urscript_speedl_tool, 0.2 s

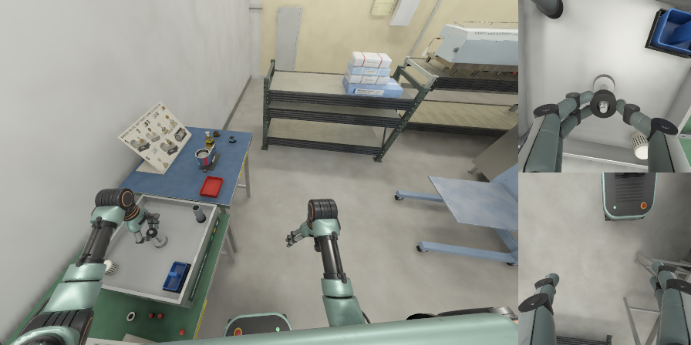R 191 707 277, 0 100 0, -100 0 -7, 126, tips 0 -75 146, 12 74 147, -12 74 147. L -435 687 303, 1 100 0, 2 0 -100, 29, tips 0 23 145, 12 -23 146, -12 -23 146. Base. Camera 1661, 0 74 68, 100 0 0

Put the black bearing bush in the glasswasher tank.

speedl(in_tool([0.000, 0.000, 0.000, 0.00, 0.00, 0.00]), a=5) # right
rq_move(0) # right
set_thumb([0.000, 0.000, 0.000]) # right
set_index([0.000, 0.000, 0.000]) # right
set_middle([0.000, 0.000, 0.000]) # right
speedl(in_tool([0.001, -0.001, 0.124, 0.00, 0.00, 0.00]), a=5) # left
rq_move(226) # left
set_thumb([0.000, 0.000, 0.000]) # left
set_index([0.000, 0.000, 0.000]) # left
set_middle([0.000, 0.000, 0.000]) # left
set_base([0.000, 0.000, 0.00])
